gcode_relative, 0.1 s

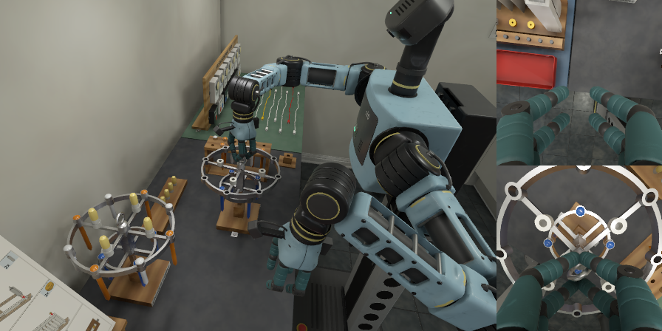R 453 5 290, 0 0 -100, 63 -77 0, 0, tips 19 -6 130, 19 7 130, -19 6 130, -19 -7 130. L 300 440 351, 20 1 -98, 10 -100 1, 23, tips 18 19 131, 19 -19 131, -19 -19 131, -19 20 131. Base. Camera 328 766 854, 10 -78 -61, -99 -17 4

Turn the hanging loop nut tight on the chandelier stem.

T1 G91 G1 X0.0 Y0.0 Z0.0 A-0.1 B0.0 C-11.9 S0.0
T2 G91 G1 X0.0 Y0.0 Z0.0 A0.0 B0.0 C0.0 S23.1
